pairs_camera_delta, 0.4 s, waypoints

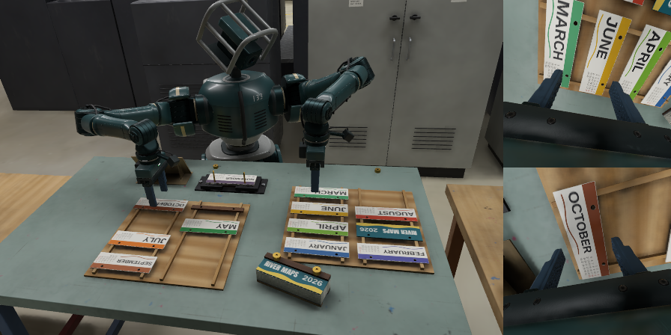R -280 83 1164, 8 86 50, -20 51 -84, 70. L 180 36 1090, 6 86 50, -18 51 -84, 70. Base. Camera 696, -7 -86 -51

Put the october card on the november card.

R: position x=+1 y=+24 z=+14 rotation rx=+0.0 ry=+0.4 rz=+0.3 | L: position x=+0 y=+0 z=+0 | base forward=+0 left=+0 turn_left=+0.0
